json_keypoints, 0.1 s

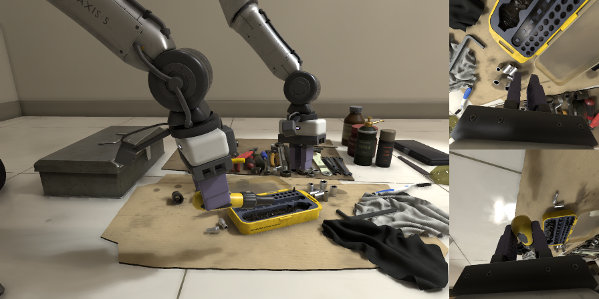R 123 -162 132, 13 16 -98, -77 63 0, 27. L 177 142 89, 8 -10 -99, -98 17 -10, 14. Base. Camera 331 -479 322, -48 82 -31, 86 50 -1
{"right": {"points": [107.6, -180.4, 249.2, 141.8, -176.7, 131.8, 105.1, -146.6, 131.7]}, "left": {"points": [166.6, 154.3, 207.8, 160.0, 145.2, 87.1, 193.2, 139.5, 90.5]}, "base": [0.0, 0.0, 0.000]}

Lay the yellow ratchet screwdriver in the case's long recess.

{"right": {"points": [112.8, -140.0, 240.6, 136.6, -127.6, 123.2, 121.2, -114.9, 123.2]}, "left": {"points": [150.0, 197.3, 239.6, 160.2, 186.9, 119.0, 196.2, 181.0, 128.5]}, "base": [-0.1, 0.0, 0.000]}
